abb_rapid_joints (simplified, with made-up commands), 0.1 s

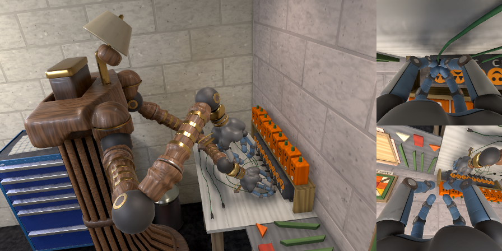R joints 79 91 -59 130 95 -92 -7, 571 -353 411, 42 11 -90, 44 84 31, 35, tips 0 -28 179, 27 0 178, 0 27 178, -27 0 178. L joints 13 50 -86 96 -2 -79 28, 769 -152 44, 81 -11 -58, -32 75 -58, 3, tips 0 17 176, 17 -3 176, 3 -6 171, -8 4 170. Torso joints 309. Base. Camera 364 -1204 986, 2 90 -44, 99 -7 -10
T_ROB_R: MoveAbsJ [78.6,91.4,-59.4,130.0,94.7,-91.8,-6.9], v10, fine, tool0;
T_ROB_R: g_MoveTo 35.0;
T_ROB_R: Set_thumb [0.0,-27.6,178.7];
T_ROB_R: Set_index [26.9,-0.1,178.4];
T_ROB_R: Set_middle [0.0,27.0,178.5];
T_ROB_R: Set_ring [-26.8,-0.1,178.4];
T_ROB_L: MoveAbsJ [13.2,50.1,-85.6,96.3,-1.7,-79.3,28.4], v10, fine, tool0;
T_ROB_L: g_MoveTo 3.2;
T_ROB_L: Set_thumb [0.0,16.7,175.6];
T_ROB_L: Set_index [17.1,-2.6,176.4];
T_ROB_L: Set_middle [2.8,-6.1,170.5];
T_ROB_L: Set_ring [-7.6,3.6,170.5];
Set_torso [309.4];
Set_base [0.0,0.0,0.0];

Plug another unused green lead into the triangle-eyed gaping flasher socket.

T_ROB_R: MoveAbsJ [78.6,91.4,-59.3,130.0,94.8,-91.9,-6.9], v10, fine, tool0;
T_ROB_R: g_MoveTo 35.7;
T_ROB_R: Set_thumb [0.0,-27.5,178.6];
T_ROB_R: Set_index [27.2,-0.1,178.6];
T_ROB_R: Set_middle [0.0,27.3,178.7];
T_ROB_R: Set_ring [-27.2,-0.1,178.6];
T_ROB_L: MoveAbsJ [12.8,50.4,-85.2,95.0,-1.6,-78.4,28.3], v80, fine, tool0;
T_ROB_L: g_MoveTo 0.0;
T_ROB_L: Set_thumb [-1.0,6.7,169.6];
T_ROB_L: Set_index [3.1,8.4,168.4];
T_ROB_L: Set_middle [-0.2,-2.1,168.5];
T_ROB_L: Set_ring [-3.6,-0.4,168.5];
Set_base [0.0,-0.1,0.0];
